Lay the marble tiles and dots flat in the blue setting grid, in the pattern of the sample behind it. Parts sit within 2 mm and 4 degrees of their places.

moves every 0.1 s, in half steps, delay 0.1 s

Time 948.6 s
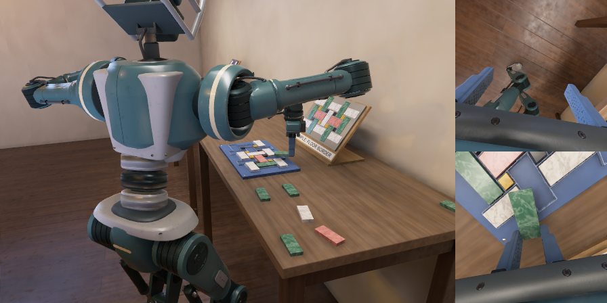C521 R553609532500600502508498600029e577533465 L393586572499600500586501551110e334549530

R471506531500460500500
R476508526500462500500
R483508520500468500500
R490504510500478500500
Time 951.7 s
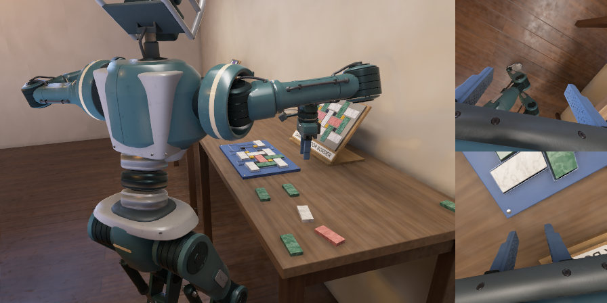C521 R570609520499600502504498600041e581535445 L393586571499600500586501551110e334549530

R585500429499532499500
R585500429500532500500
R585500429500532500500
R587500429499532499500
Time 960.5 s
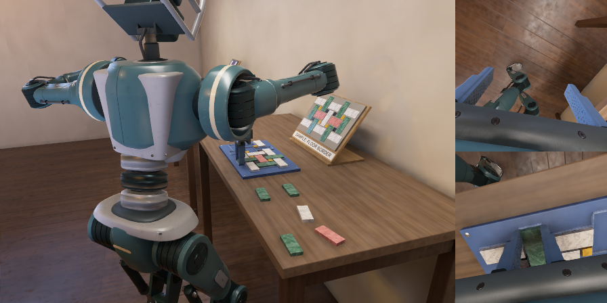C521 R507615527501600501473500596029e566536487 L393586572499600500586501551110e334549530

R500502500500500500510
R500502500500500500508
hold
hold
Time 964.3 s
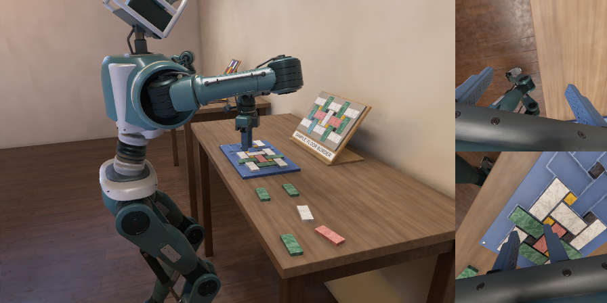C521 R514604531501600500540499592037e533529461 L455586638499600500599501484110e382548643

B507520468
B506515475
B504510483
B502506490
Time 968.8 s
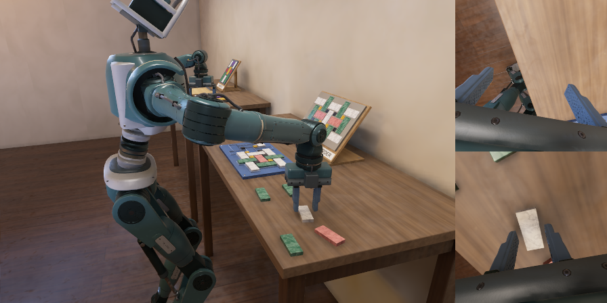C521 R550617444501600502600499502041e489541403 L465586642499600500597501476110e393548654

R500506500
hold
hold
R500500500500500500460
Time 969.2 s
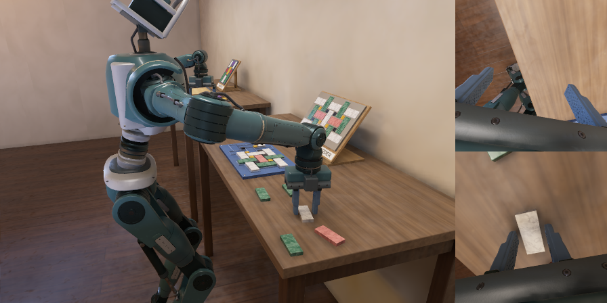C521 R550618444501600502600499502041e489540404 L465586642499600500597501476110e393548654

hold
hold
hold
hold
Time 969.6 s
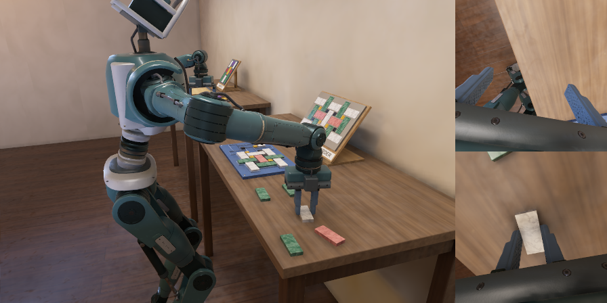C521 R550618444501600502600499502029e489540404 L465586642499600500597501476110e393548654

hold
R500490500
R500478503
R491466522
R482462548500498500500
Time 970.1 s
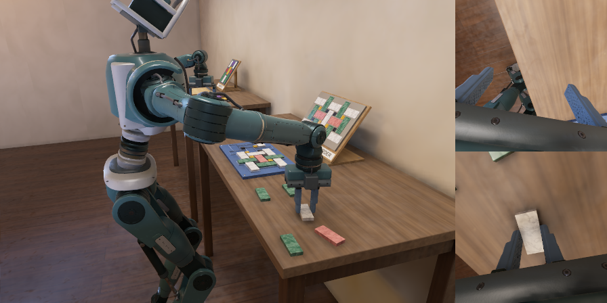C521 R550615445501600502600499502029e489540403 L465586642499600500597501476110e393548654

R473468576500496500500
R467480593500494500500
R464490601500494500500
R463496603500494500500
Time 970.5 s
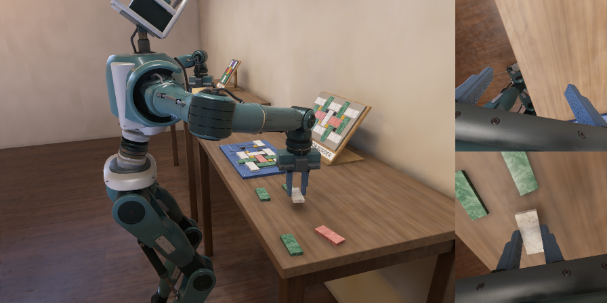C521 R544609461501600501600499505029e495538407 L465586642499600500597501476110e393548654

R462500604500494500500e559480546
R463500603500494500500
R463498603500494500500
R462500604501494501500
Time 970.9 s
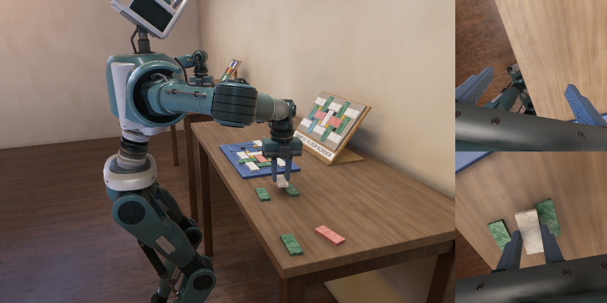C521 R535609483501600500600499510029e507535418 L465586642499600500597501476110e393548654

R462500604503494500500
R463500603503494500500
R462500604500494500500e557488590
R462500604500494500500e552488603
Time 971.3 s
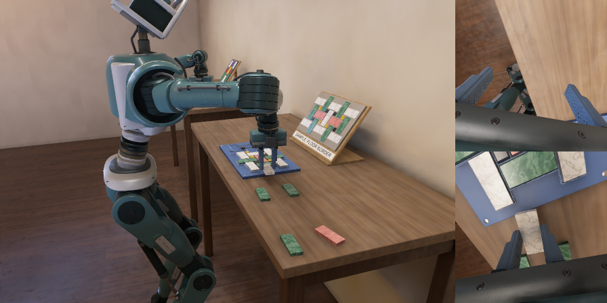C521 R527609504501600501599499514029e520533435 L465586642499600500597501476110e393548654

R463500603500494500500e544494603
R460500603503494500500e534500604
R460498603503494500500
R460498603501494501500
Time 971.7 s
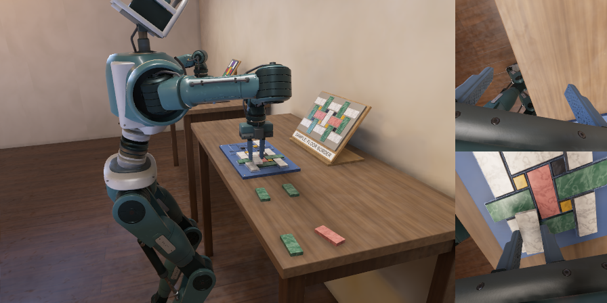C521 R519609526501600501598499518029e528532457 L465586642499600500597501476110e393548654

R462498604500494500500
R463500603500494500500
R460502603500494500500
R460502600501494501500
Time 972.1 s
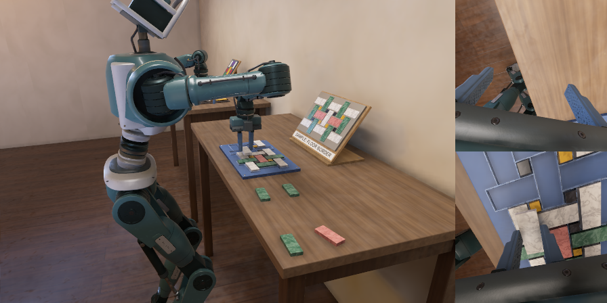C521 R511609548500600500597500522029e529535481 L465586642499600500597501476110e393548654

R465504593
R470506579503496500500
R479506556501496499500
R488506531501496499500
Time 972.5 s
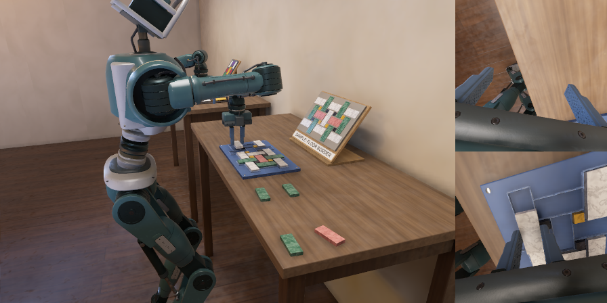C521 R504610566500600500597500526029e526537497 L465586642499600500597501476110e393548654

R496504513
hold
hold
hold
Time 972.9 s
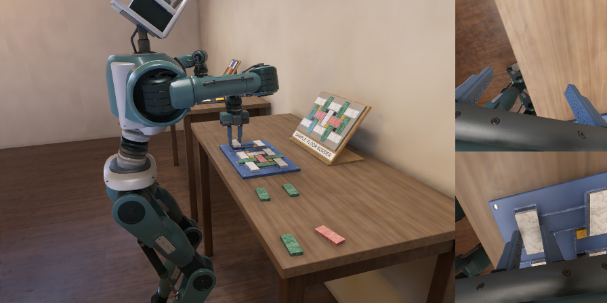C521 R503611569500600501596499527029e525538499 L465586642499600500597501476110e393548654

R499506499
R497514500499498501500
R497518500
R500514500
R501508501
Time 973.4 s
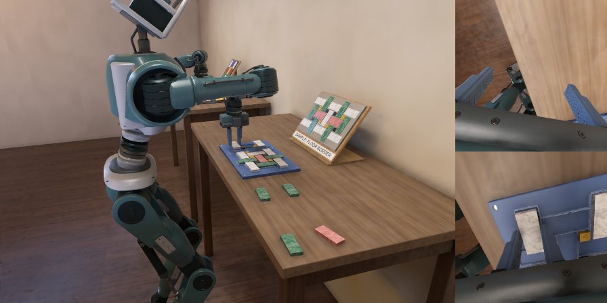C521 R503614569500600500596500528029e525540499 L465586642499600500597501476110e393548654

R501506501
R500504500e499496504
R500502500500500500510
R500500500500500500508
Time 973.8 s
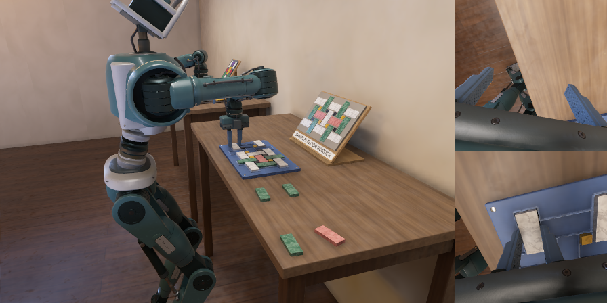C521 R503615569500600500596500528029e525539500 L465586642499600500597501476110e393548654

hold
hold
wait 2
R500490500
R501480496500500500504
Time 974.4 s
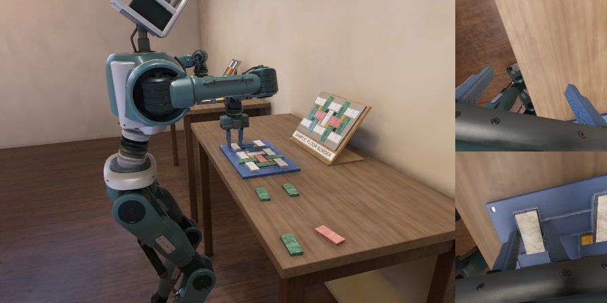C521 R503615569500600500596500528037e525539500 L465586642499600500597501476110e393548654

R506476475
R511480451501502499500
R517484422501504499500
R520490403
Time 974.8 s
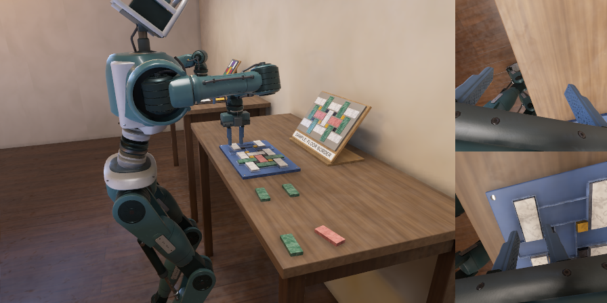C521 R504611562500600501596499527041e528535490 L465586642499600500597501476110e393548654

R524494393500502500500
R524498393499502501500
R523498391499504501500e498484394
R522500393499504499500e491486390
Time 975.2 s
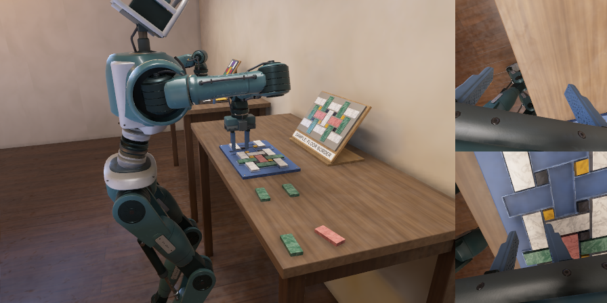C521 R509609539500600501597500525041e529533467 L465586642499600500597501476110e393548654

R522500393e482494387
R523500391499504501500e472498382
R524500390499504501500e461498385
R524502390
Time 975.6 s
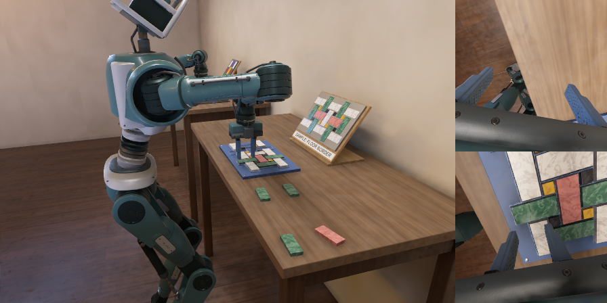C521 R514609517500600502598500522041e523532442 L465586642500600500597501476110e393548654

R522500393499502499500
R523500391499504499500
R523502391499504501500
R523506391499504501500
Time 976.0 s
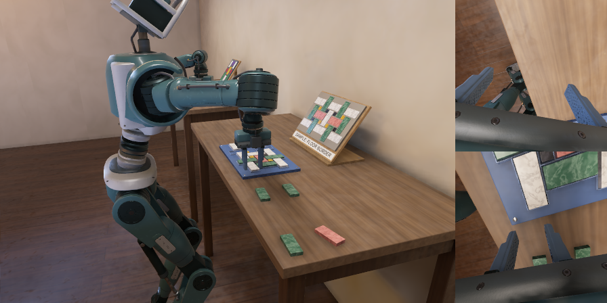C521 R518609494501600502598499520041e508535419 L465586642500600500597501476110e393548654

R520512400
R516516413499504499500
R511516439
R508514465
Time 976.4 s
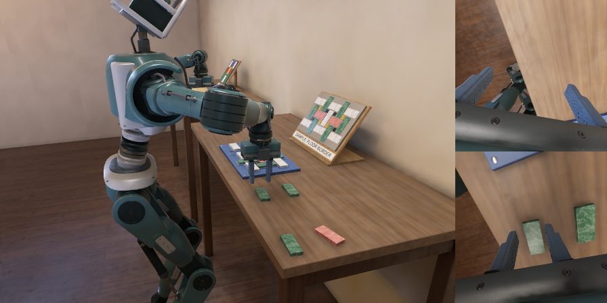C521 R522612475501600502598499518041e493539406 L465586642500600500597501476110e393548654

R503508486499500501500
hold
hold
R500500500
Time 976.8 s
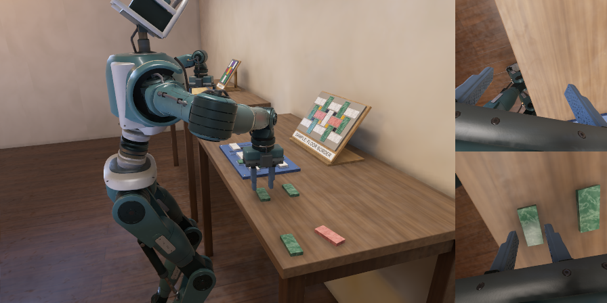C521 R523613472500600502598500518041e492540405 L465586642499600500597501476110e393548654

R500502500
R501510501
R501518501
R501520501
R501518501
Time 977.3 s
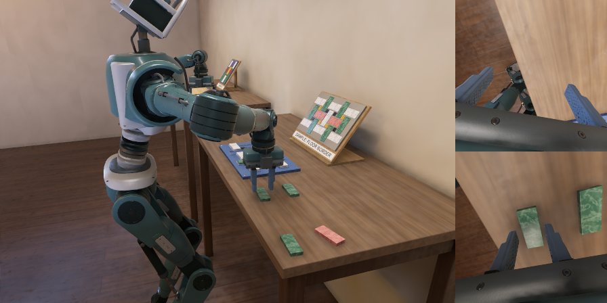C521 R523616472500600501598500518041e493540406 L465586642499600500597501476110e393548654

R500512500
R500508500e501496501
Re503494503
hold
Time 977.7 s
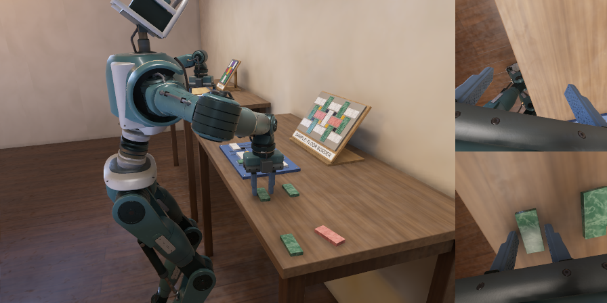C521 R523618472500600502598500518041e494540406 L465586642499600500597501476110e393548654

hold
R500500500500500500460
hold
hold
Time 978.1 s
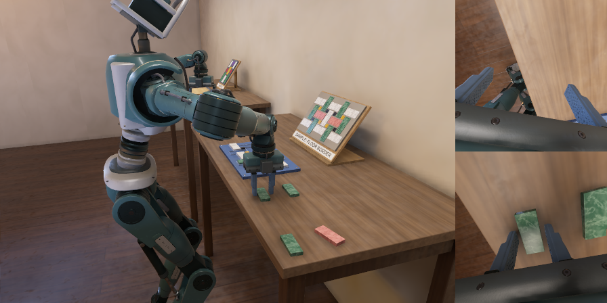C521 R523618472500600502598499518033e494540406 L465586642499600500597501476110e393548654

hold
hold
hold
R500490500
R500476503500502500500
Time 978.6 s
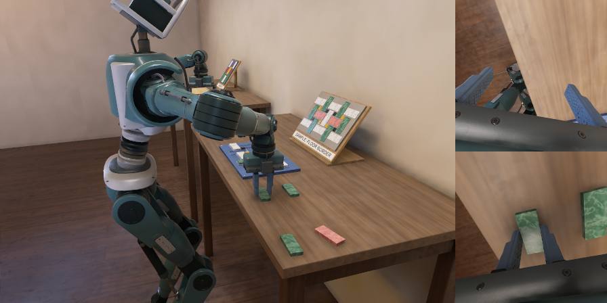C521 R523618472500600501598500518029e493540406 L465586642499600500597501476110e393548654

R500466523500514500500
R496464548500524500500
R496470573500532500500
R494480592500536500500
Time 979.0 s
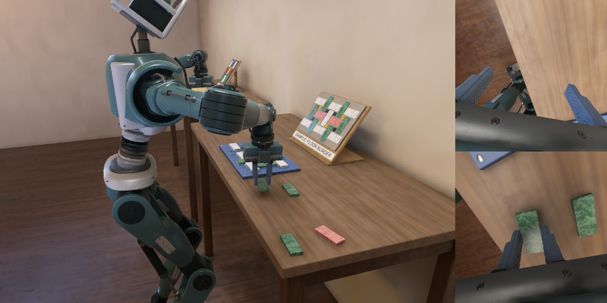C521 R523611481500600501600500502029e500537411 L465586642499600500597501476110e393548654

R493490599500538500500e583472583
R493496602501540499500
R493498602501540499500
R491500600501540499500
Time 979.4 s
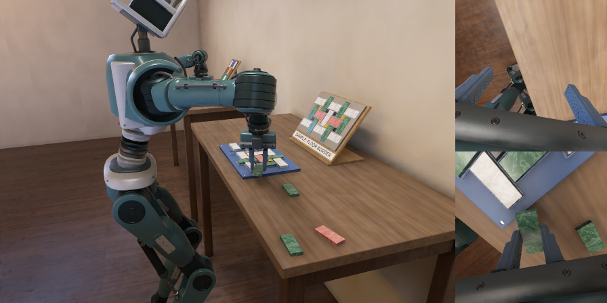C521 R521609502500600501597500475029e517532430 L465586642499600500597501476110e393548654

R493498602503540500500
R493498599503540500500e541496600
R493500602500540500500e535494605
R493500602500540500500
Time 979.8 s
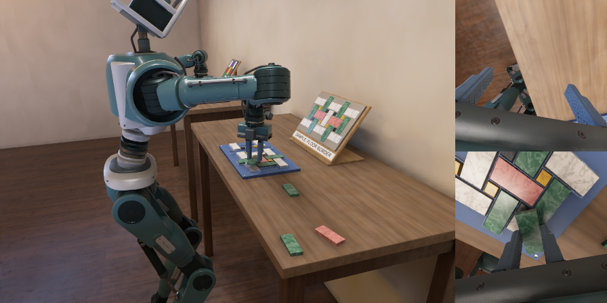C521 R520609523500600501585500448029e527532451 L465586642499600500597501476110e393548654

R493498602500540500500
R493498599503538500500
R491500597503538500500
R491500597500540500500
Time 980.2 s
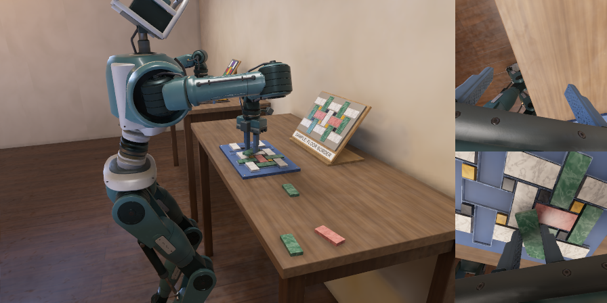C521 R518609544500600501567501426029e530534472 L465586642499600500597501476110e393549654

R493502599500540500500
R494502597500538500500
R493504590501538499500
R493506579501538499500
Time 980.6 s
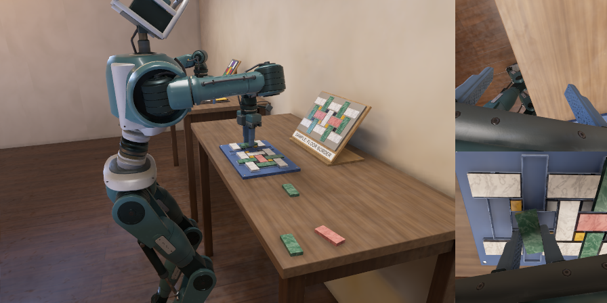C521 R517610564500600500544500410029e527536492 L465586642499600500597501476110e393549654

R495508555501532499500
R497506531500522500500
R500504511500510500500
hold
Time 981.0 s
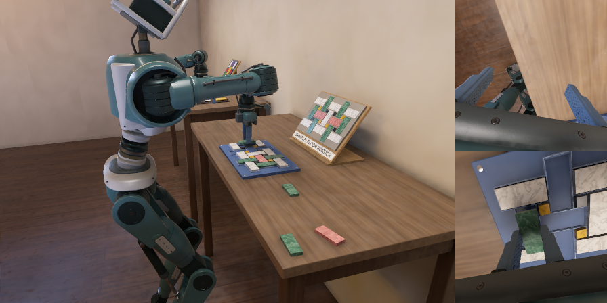C521 R516611572500600500528500404029e525538500 L465586642499600500597501476110e393549654

hold
hold
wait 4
R501508499
R501514499
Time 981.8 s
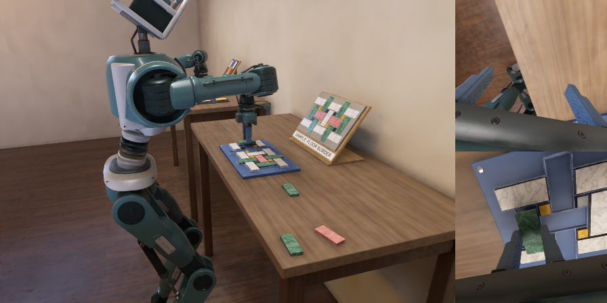C521 R516611572501600500528500404029e525538500 L465586642499600500597501476110e393549654

R501516499
R500514500
R500510500
R501506501
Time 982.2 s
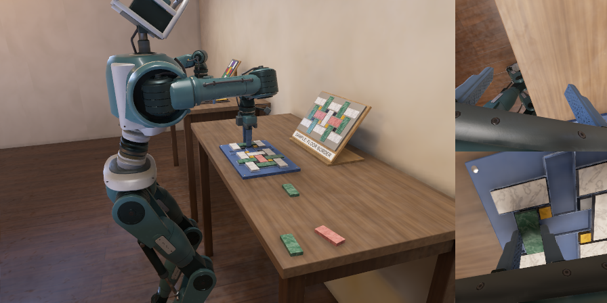C521 R516614572500600501528500404029e525540500 L465586642499600500597501476110e393549654

hold
R500502500501500499510
R500502500501500499508
hold
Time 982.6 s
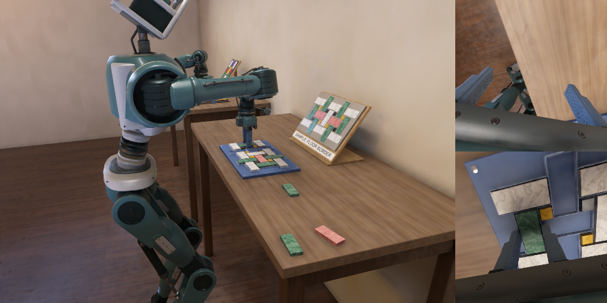C521 R516615572501600501528501404039e525540500 L465586642499600500597501476110e393549654

R500500500
hold
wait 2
R500490500e499486504
R501478496500498500504e501482496
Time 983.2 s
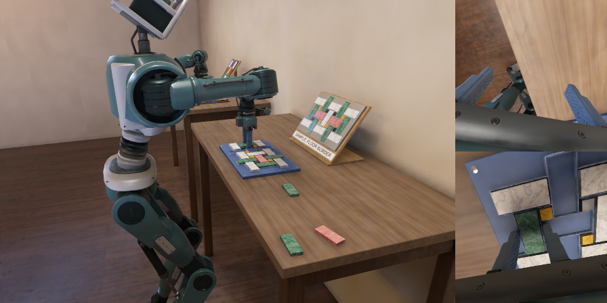C521 R516614572501600501528501404037e525539500 L465586642499600500597501476110e393549654

R507476476500488500500e509480472
R515482449500478500500
R524486421500470500500
R528488403500466500500
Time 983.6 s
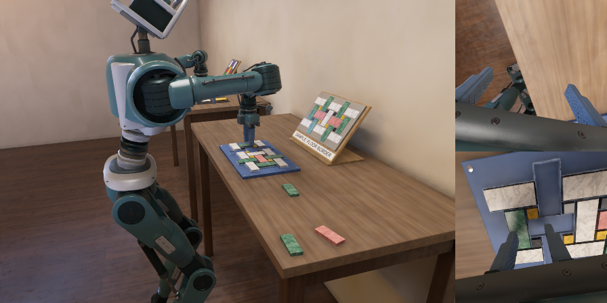C521 R519610563501600501541501409041e528535490 L465586642499600500597501476110e393548654

R531494392500464500500
R531496392499464499500
R530498393497466500500
R531500392497466500500
